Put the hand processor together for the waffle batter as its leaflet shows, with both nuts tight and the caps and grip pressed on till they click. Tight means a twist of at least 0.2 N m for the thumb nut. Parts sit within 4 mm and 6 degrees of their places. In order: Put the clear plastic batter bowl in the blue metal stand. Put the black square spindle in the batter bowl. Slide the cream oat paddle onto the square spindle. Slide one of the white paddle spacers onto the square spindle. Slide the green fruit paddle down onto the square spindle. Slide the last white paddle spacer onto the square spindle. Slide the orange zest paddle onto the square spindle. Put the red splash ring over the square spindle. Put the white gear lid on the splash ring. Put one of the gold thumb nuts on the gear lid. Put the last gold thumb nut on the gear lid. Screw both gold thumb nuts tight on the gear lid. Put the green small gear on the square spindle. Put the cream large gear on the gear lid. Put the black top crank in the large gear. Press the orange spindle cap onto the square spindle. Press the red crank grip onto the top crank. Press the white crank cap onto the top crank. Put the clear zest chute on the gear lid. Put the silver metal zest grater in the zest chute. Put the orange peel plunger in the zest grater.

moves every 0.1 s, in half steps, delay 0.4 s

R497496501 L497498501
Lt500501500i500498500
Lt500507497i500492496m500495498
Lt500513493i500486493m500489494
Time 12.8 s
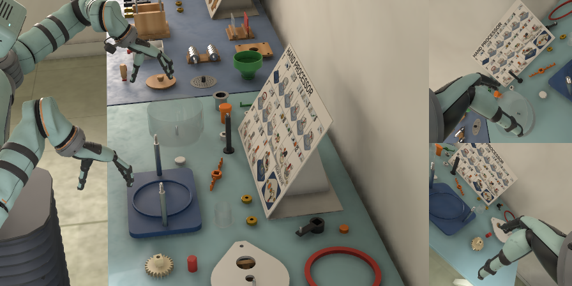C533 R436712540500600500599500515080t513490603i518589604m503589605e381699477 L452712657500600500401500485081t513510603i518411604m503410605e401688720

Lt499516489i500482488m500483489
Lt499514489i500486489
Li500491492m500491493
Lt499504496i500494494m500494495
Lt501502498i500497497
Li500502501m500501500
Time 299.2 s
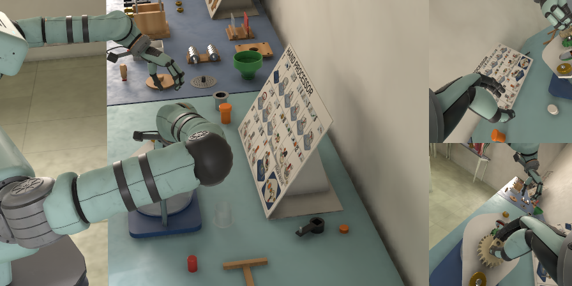C533 R460731586475597499494500600013t513526605i519551605m506552605e490669494 L463720658524597490411526538038t513486604i520436605m505435605e362679656

hold
hold
hold
Rt501509498i500496499m499496498
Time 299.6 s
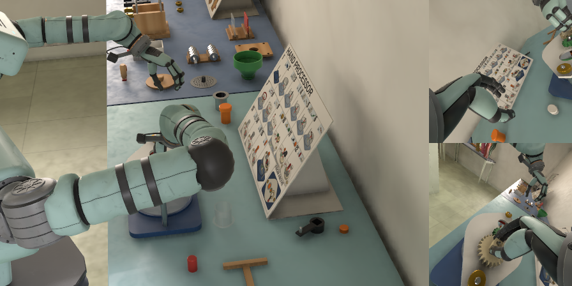C533 R460733586475597498490500599013t513526605i519551605m506552605e491671495 L464720658524597490411526538038t513486604i520436605m505435605e362679656

Rt501500500i500499500m500499500
Rt500499500i500501500m500501500
Rt500499500i500502500m500501500
Rt500498500i500502500m500502500
R499498497t500497500i500503500m500503500
Rt500492500i500508500m500509500
Rt500494500i500507500m500507500
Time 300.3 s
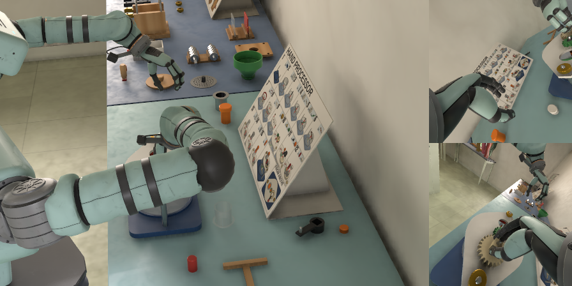C533 R460734586475597498490500599017t512524605i520554606m506554606e491672495 L463720658524597490411526538038t513486604i520436605m505435605e362679656

hold
hold
R499496497501498498500
hold
hold
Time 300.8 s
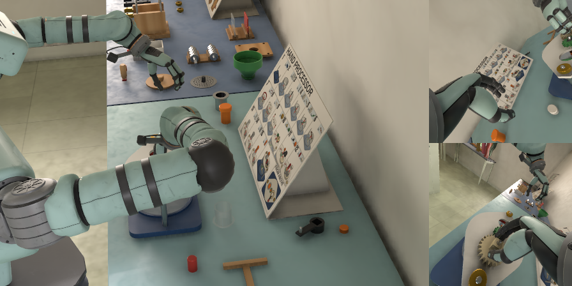C533 R460734586475597498490500599030t512518605i520561606m506561606e491672495 L464720658524597490411526538038t513486604i520436605m505435605e362679656

R498498496
R498488496
R499472497
R499460497
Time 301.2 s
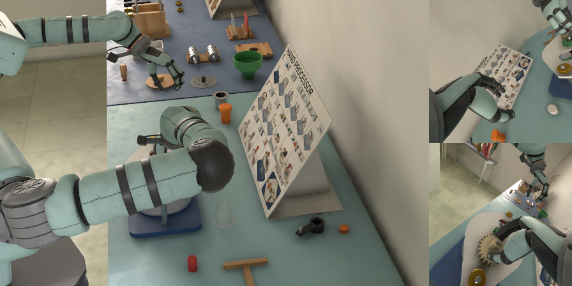C533 R460734586476597498489499599032t512517605i520562606m506562606e491672495 L464720658524597490411526538038t513486604i520436605m505435605e362679656

R498454496
R497462498
hold
hold
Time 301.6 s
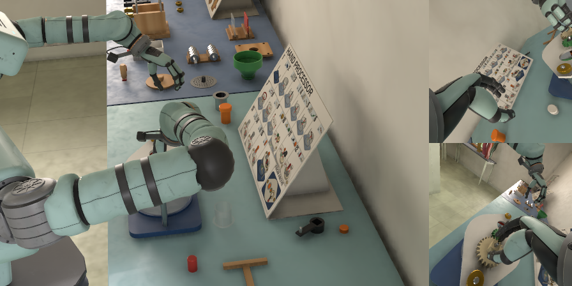C533 R460729586476597498489499599032t512517605i520562606m506562606e491669494 L464720658524597490411526538038t513486604i520436605m505435605e362679656

hold
R524496492501502498500t500496500i500504500m500504500
R552498487501506496500t500490500i500509500m500509500
R578500480500508493500t500489500i500510500m500510500
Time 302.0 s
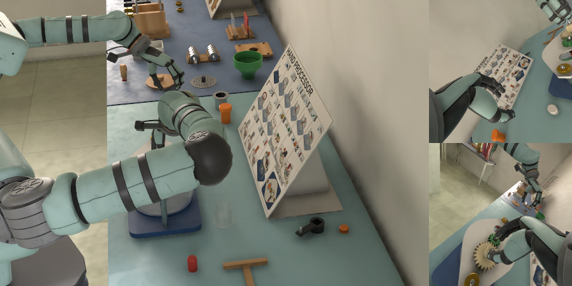C533 R460724586476597498489499599032t512517605i520562606m506562606e490667493 L463720658524597490411526538038t513486604i520436605m505435605e363679656

R603502476501508491500
R620510472501508491500e506524473
R624520473501508491500e506526485
R612532477501508491500e506536492
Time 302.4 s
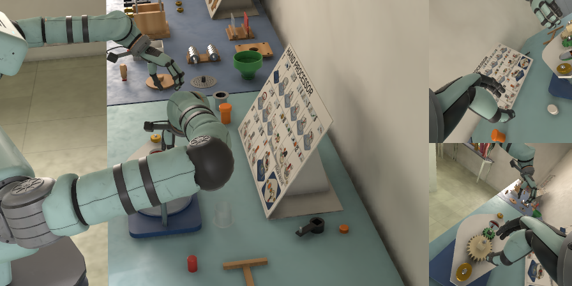C533 R471725584479598499492499600047t512509605i520569606m506570606e491669489 L463720658524597490411526538038t513486604i520436605m505435605e362679656

R593544481498506492500
R558548486500504493500
R524544492501504496500
R508524496 L498496496
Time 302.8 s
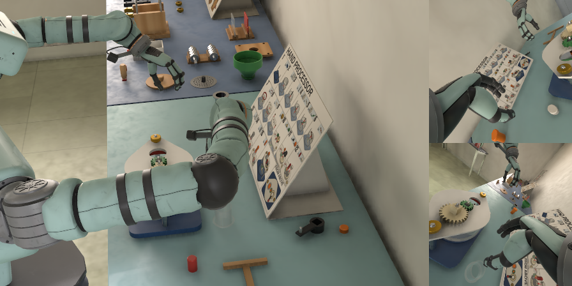C533 R497730579484599501498499600054t512506605i520572606m506573606e492675484 L464720658524597490411526537038t513486604i520436605m505435605e362679656

hold
hold
hold
R498498499
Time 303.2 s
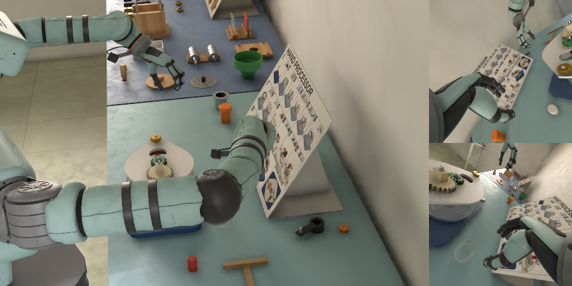C533 R506739577487599501501499600054t512506605i520572606m506573606e493681484 L464720658524597490411526538038t513486604i520436605m505435605e362679656

R498496499
hold
Re503506502 L497494498e503510502
R497496498e506510502 Le503514502
Re507512500 L499496497e505516503
R499492497e507512500 Le504516505
